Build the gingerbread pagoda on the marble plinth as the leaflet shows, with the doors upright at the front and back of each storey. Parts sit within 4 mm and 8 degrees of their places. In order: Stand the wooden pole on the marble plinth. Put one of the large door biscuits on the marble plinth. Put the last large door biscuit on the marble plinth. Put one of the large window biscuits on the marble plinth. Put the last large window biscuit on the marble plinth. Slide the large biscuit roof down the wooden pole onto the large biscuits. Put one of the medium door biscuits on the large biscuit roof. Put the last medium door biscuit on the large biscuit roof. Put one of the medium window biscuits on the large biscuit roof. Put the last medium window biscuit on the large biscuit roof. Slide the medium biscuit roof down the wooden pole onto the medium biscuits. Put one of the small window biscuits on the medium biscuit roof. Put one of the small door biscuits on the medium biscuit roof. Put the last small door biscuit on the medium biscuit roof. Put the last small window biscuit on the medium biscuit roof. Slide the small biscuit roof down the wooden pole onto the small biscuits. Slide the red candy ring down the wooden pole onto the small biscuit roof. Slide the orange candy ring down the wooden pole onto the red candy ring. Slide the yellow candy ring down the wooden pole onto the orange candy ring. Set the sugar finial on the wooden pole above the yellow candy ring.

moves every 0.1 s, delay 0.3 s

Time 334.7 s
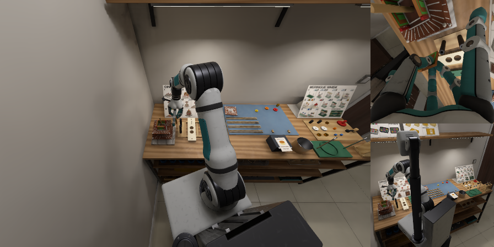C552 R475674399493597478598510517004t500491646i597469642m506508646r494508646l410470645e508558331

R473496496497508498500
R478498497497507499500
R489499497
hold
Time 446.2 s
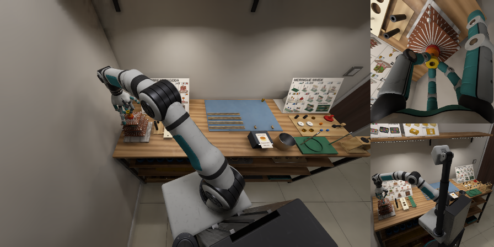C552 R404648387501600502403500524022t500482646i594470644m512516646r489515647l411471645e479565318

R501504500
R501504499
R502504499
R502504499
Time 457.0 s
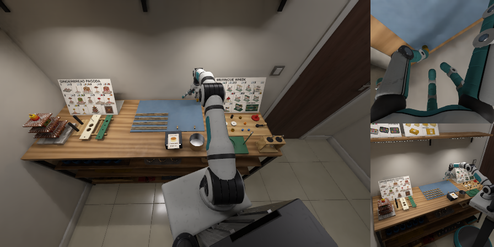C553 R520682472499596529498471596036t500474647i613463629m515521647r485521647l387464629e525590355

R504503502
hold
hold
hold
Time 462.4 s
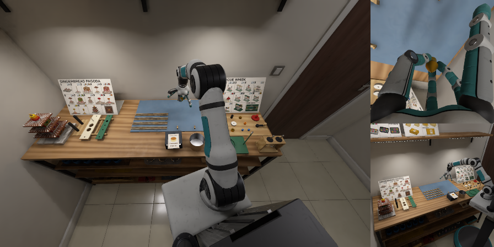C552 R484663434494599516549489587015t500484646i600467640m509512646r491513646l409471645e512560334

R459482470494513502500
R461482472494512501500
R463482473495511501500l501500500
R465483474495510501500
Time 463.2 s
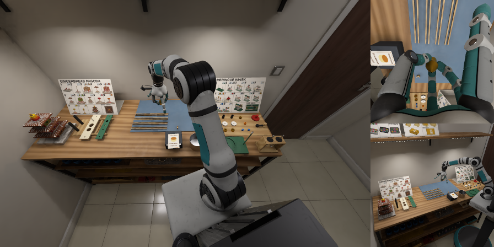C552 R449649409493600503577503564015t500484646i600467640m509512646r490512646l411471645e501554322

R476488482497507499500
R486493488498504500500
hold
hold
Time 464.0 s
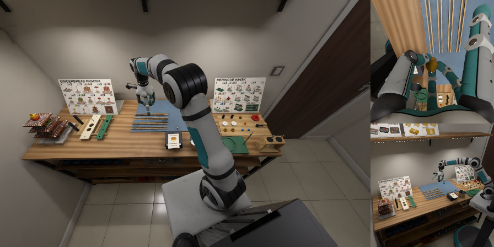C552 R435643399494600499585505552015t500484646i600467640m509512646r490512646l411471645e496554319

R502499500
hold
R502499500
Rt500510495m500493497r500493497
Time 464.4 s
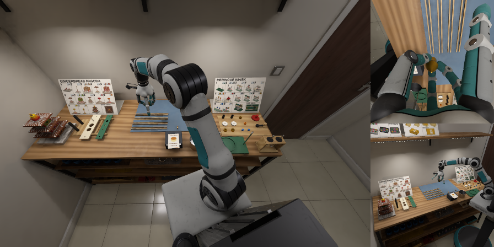C552 R435643399494600499585506552015t500484646i600467640m509512646r490512646l411471645e496554319

hold
B501502500
Rm497496498r503492496 B502506500
Rm495499498r506492495 B505513500
B508520500
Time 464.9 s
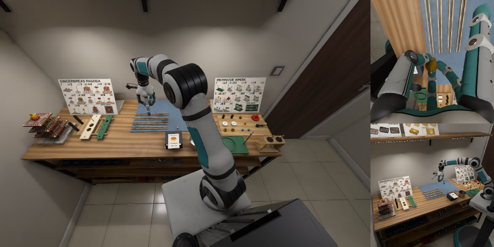C552 R435643399494600499585506552016t500484646i600467640m511510646r488513647l411471645e496554320

Rm494499498r508492495 B510528500
B512534501
Rt500507496m494499498r510493494 B515540501
B517546501
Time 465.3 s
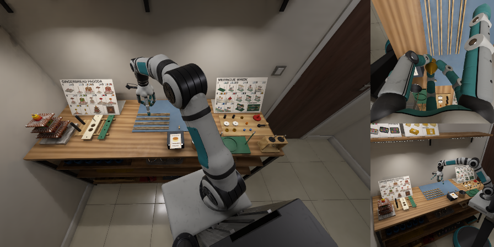C552 R435643399494600499585506552016t500486646i600467640m511510646r486513647l411471645e494554320

Rm493499498r511492494 B519551500
B521555500
Rm492499498r510492494 B522559501
B523563501
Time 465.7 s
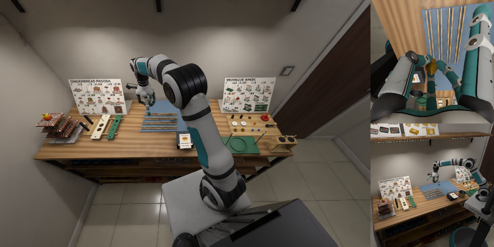C552 R435643399494600499585506552016t500487645i600467640m511510646r487513647l411471645e493554320

B524566501
Rt500506497m492497496r511492494 B525567501
B526568501
Rr512493493 B526569501
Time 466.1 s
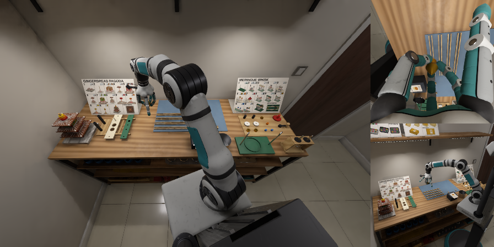C552 R435643399494600499585506552016t500487645i600467640m509512647r487514647l411471645e496554320

B525569501
B525567501
B524565501
B523563501
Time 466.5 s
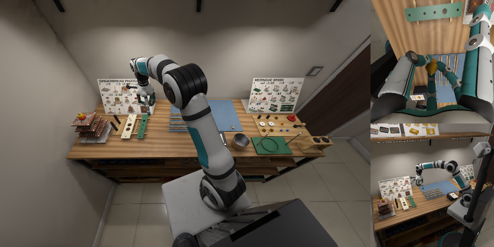C552 R435643399494600499585506552016t500486645i600467640m509513647r488514647l411471645e492554319

Rt499506496m491497496r512492493 B522560500
Rt499507496r512491493 B521556500
Rt499507496 B519551501
Rt499508496m493495496 B517546501
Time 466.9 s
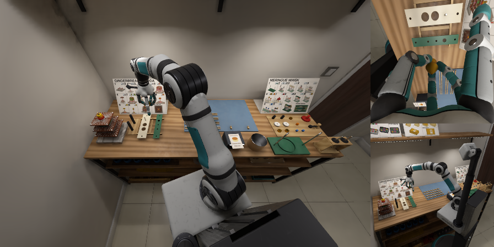C552 R436643399494600499585506552016t500486645i600467640m509513647r488514647l411471645e493554320

Rt499508496r508489493 B515540500
Rm494494496 B513534500
Rt499509495 B510528501
Rt499510495 B508521501
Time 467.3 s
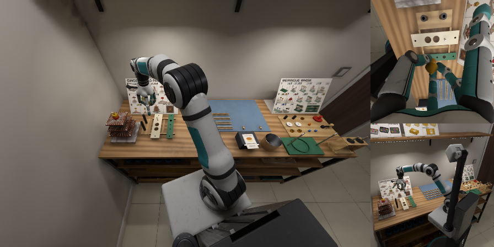C552 R436643399494600499585505552016t500485646i600467640m507514647r491515647l411471645e495554319

Rt499510494m495493495 B505514500
Rt499510494r509488492 B503507500
Rt499510494
Rt499510494m494493495
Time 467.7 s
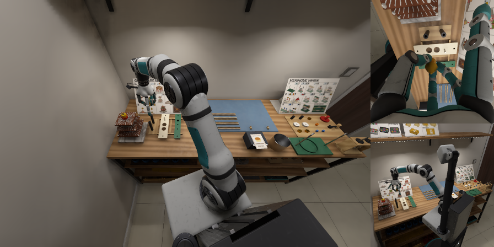C552 R436643399494600499585505552016t500485646i600467640m507514647r490515647l411471645e497554320

Rt499510494
hold
hold
Rt499510495m495493496r508487492
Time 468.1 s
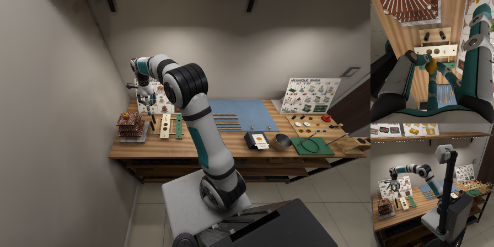C552 R435643399494600499585506552016t500485646i600467640m507513646r490515647l411471645e496554319

Rt499510495
Rt499510495
Rt499511494
hold
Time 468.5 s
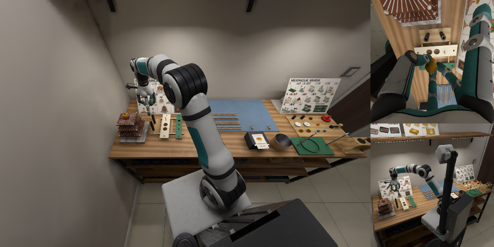C552 R435643399494600499585506552016t500485646i600467640m507513646r490515647l411471645e496554320

R501496499500502500500t499511494m496493496r508488492
R500489499500506500500t499511494
R495481496500512500500t499511494
R482478491499517500500t499512493
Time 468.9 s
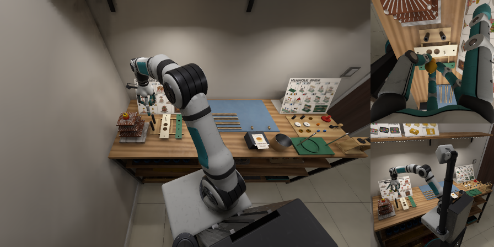C552 R435642399494600499586506552015t500485646i600467640m507513646r490514646l411471645e496554319

R468482485499520499500t499512493m496494496
R457495482499520499500t499512493r507487492
R454506482499518499500t499511494
R458513484499515500500t499511494m497493496
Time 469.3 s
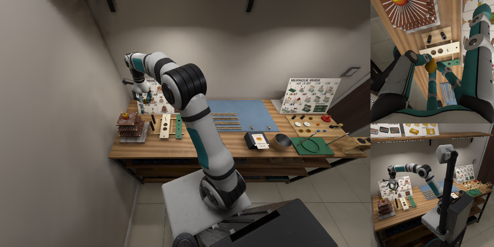C552 R427635396495600499595505531015t500485646i600467640m508513646r490514646l411471645e493554318

R465515486500513500500t499511494
R473514489500510501500t499512494
R481511492500507501500t499512494m497494497
R491505496t499509495m498497498r506489493
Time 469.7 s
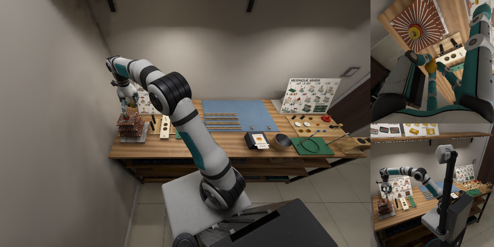C552 R411639390496600499599504510015t500485646i600467640m508512646r490514646l411471645e486560319

R498501498t499508496m499498499r506490494
Rt499508495
R502498499t499508495
Rt499509495m499497499
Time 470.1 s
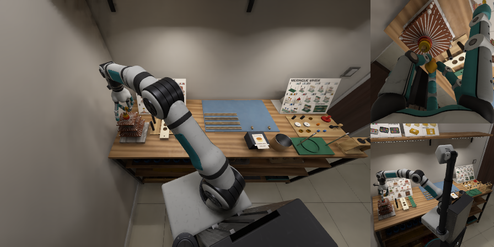C552 R404643387496600499600504501015t500485646i600467640m508512646r490514646l411471645e481564319

Rt499509496
Rt499508496r505489494
R502498499t499508496
Rt499509496
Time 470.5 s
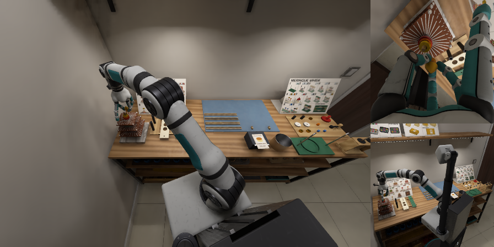C552 R404643387495600499600505501016t500484646i600467640m509512646r491514646l411471645e481564319

Rt499509496m498498499
Rt499509495
hold
R496500499
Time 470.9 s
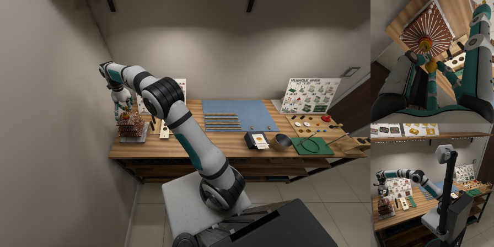C552 R404642387495600499600505501016t500484647i600467640m509512646r490514646l411471645e481564319

R489502497501500501500
R485505496502500502500
R486507496502500502500
R492505497501500502500
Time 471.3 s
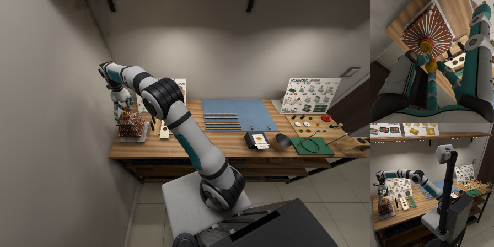C552 R402643387495600499600505501016t500485646i600467640m509512647r490514646l411471645e480564319

hold
hold
hold
hold
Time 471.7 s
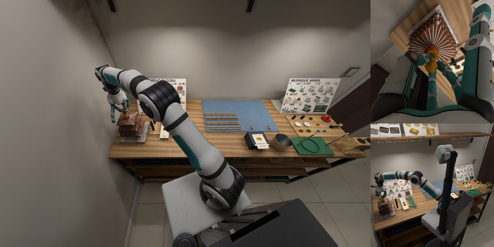C552 R397646386493600501600507501016t500485646i600467640m509512647r490514646l411471645e478566319

R501499499
hold
R501500499501500500500
R501502499
R501504499
R502504500
R502504500
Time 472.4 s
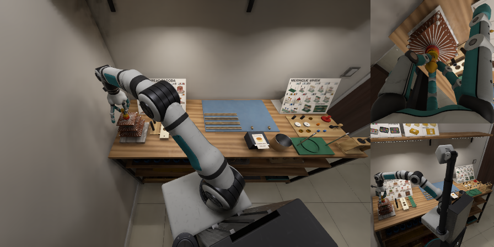C552 R397646386493600502600507502016t500485646i600467640m509512647r490514646l411471645e478566318

R502504499
R501504499
R501504499
R501503499
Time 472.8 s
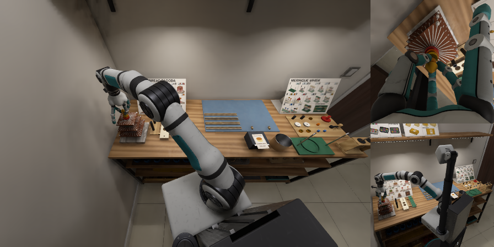C552 R397648386493600502600507501016t500485646i600467640m509512647r490514646l411471645e477567319

hold
Rt499508496m498498499r505489494
Rt499508496
Rt499508496r504490495
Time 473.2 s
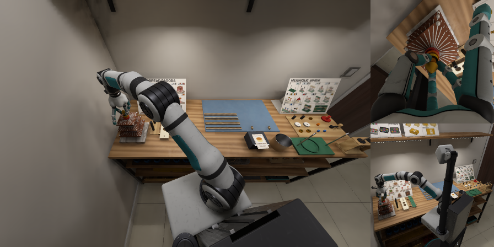C552 R397650386493600502600507502015t500485646i600467640m509512647r490513646l411471645e477567319

Rt500503498m499499499r502496498
Rt500500499m500500499r500501500
Rt500499500m500501500
Rm501501500r500501500
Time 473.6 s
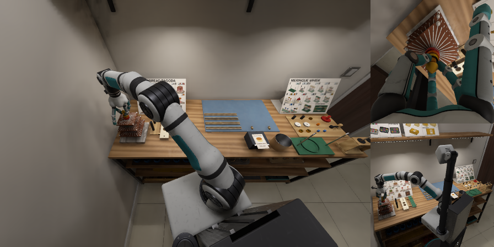C552 R397650386493600502600507502015t500485646i600467640m509512647r490513646l411471645e477567319

Rt500499500m501501500r500501500
Rt500498500m501502500r499502500
Rt500494500i502499498m504505500r496505500l496499498
Rt500492500i506498495m505507500r495506500l486496492
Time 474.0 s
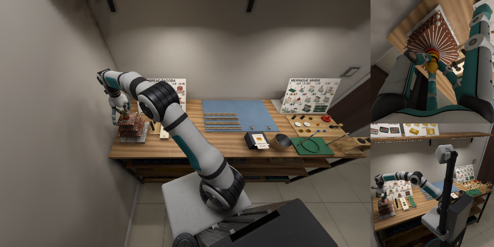C552 R397650386493600502600507502019t500483646i600467640m510513647r489515647l411471645e477567319

Ri505499496r497505500l484495491
Ri512496490l485495490
Ri511497491l489496492
Rl493497494
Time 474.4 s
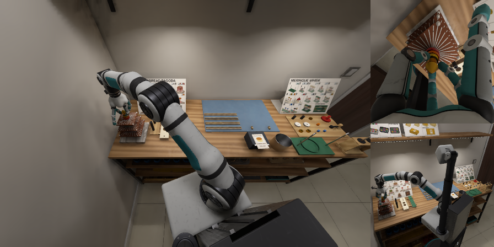C552 R397650386493600502600507502031t500476646i600467640m514519647r486519646l403469641e477567319

Ri507498494l495498496
Ri504499496
Ri503499497l499500499
hold
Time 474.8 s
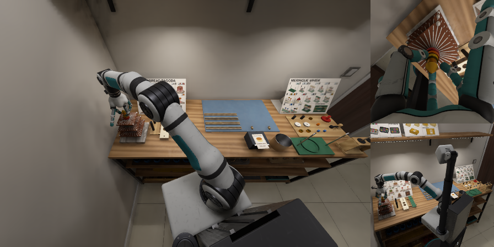C552 R397650386493600502600507502035t500474646i609465633m515521647r485521646l389464631e477567319

Rl498500498
R502491499
R502480499l497499497
R502469496
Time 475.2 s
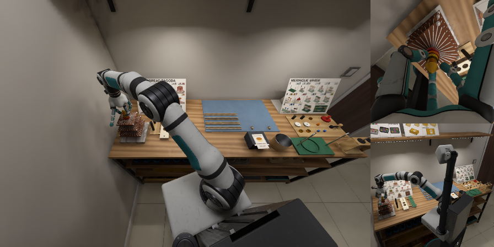C552 R397650386493600502600507502036t500474646i613464629m515521647r485521646l389464631e477567319

R502464492
R502464486
R501467481
R501471481
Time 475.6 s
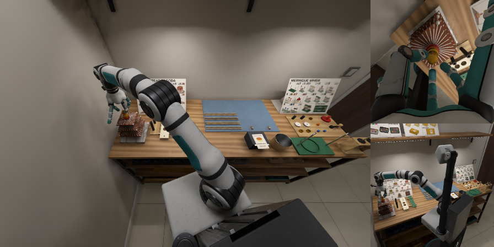C552 R397639385492600502600508502036t500474646i613464629m515521647r485521646l388464630e479564317

R502475483
R502483488
hold
hold
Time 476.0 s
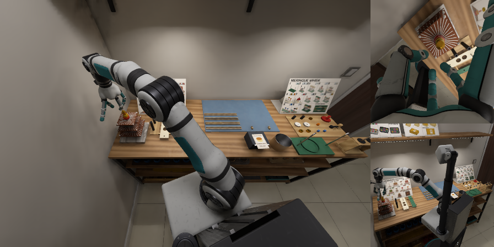C552 R397628378492600502600507502036t500474646i613464629m515521647r485521646l388464630e481560313

hold
hold
hold
hold
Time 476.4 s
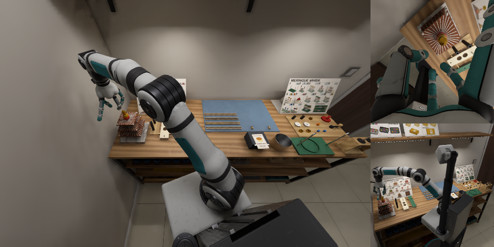C552 R397625376493600502600507502036t500474646i613464629m515521647r485521646l388464630e482558311

hold
hold
hold
hold
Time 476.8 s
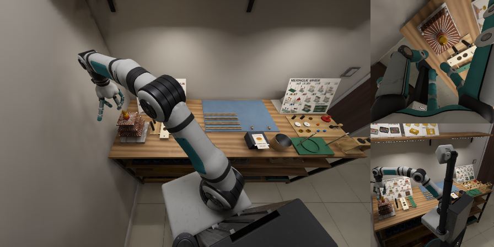C552 R397625376493600502600507502036t500474646i613464629m515521647r485521646l388464630e482558311

hold
hold
hold
hold
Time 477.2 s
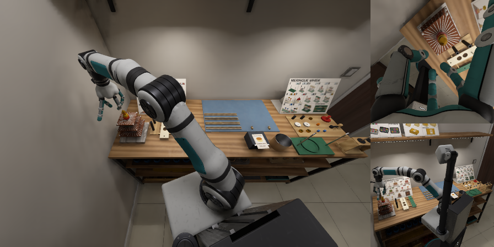C552 R397625376493600502600507502036t500474646i613464629m515521647r485521646l388464630e482558311

done
